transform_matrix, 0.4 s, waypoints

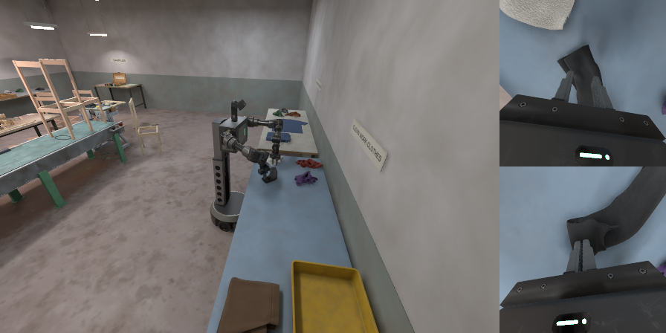R 440 -184 44, 14 17 -98, 62 76 22, 3. L 483 55 77, 1 0 -100, 95 -31 1, 35. Base. Camera 811 -1887 1180, -26 82 -50, 95 31 2
right matrix: -0.775 0.616 0.139 0.440 0.632 0.756 0.172 -0.184 0.001 0.221 -0.975 0.044; gripper: 0.003
left matrix: 0.315 0.949 0.008 0.483 0.949 -0.315 -0.002 0.055 0.000 0.009 -1.000 0.077; gripper: 0.035
base: 0.000 0.000 0.000

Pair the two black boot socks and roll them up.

right matrix: -0.775 0.594 0.214 0.443 0.632 0.730 0.260 -0.180 -0.002 0.337 -0.942 0.042; gripper: 0.000
left matrix: 0.524 0.852 0.009 0.477 0.852 -0.524 0.000 0.071 0.004 0.008 -1.000 0.096; gripper: 0.040
